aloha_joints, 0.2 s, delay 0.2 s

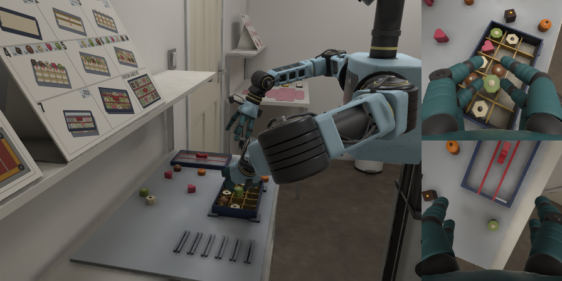R joints 105 86 -116 122 -101 56 -76, 462 -314 945, 38 18 -91, 42 -91 0, 112, tips 19 -66 131, 19 66 131, -19 66 131, -19 -66 131. L joints 84 55 -114 129 -135 25 -60, 398 25 905, 30 -67 -68, -91 -41 0, 21, tips 19 19 131, 19 -19 131, -19 -20 132, -19 20 131. Torso joints 711. Base. Camera 250 999 1364, 22 -92 -32, -97 -23 1
[1.464, 0.953, -1.990, 2.243, -2.353, 0.441, -1.053, 0.19, 0.019, 0.019, 0.131, 0.019, -0.019, 0.131, -0.019, -0.020, 0.132, -0.019, 0.020, 0.131, 1.840, 1.498, -2.028, 2.128, -1.755, 0.972, -1.334, 1.00, 0.019, -0.066, 0.131, 0.019, 0.066, 0.131, -0.019, 0.066, 0.131, -0.019, -0.066, 0.131, 0.711, 0.000, 0.000, 0.000]

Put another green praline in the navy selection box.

[1.468, 0.966, -2.003, 2.238, -2.342, 0.434, -1.071, 0.19, 0.019, 0.019, 0.131, 0.019, -0.019, 0.132, -0.019, -0.012, 0.129, -0.019, 0.012, 0.129, 1.840, 1.497, -2.028, 2.128, -1.756, 0.973, -1.333, 1.00, 0.019, -0.066, 0.131, 0.019, 0.066, 0.131, -0.019, 0.066, 0.131, -0.019, -0.066, 0.131, 0.711, 0.000, 0.000, 0.000]
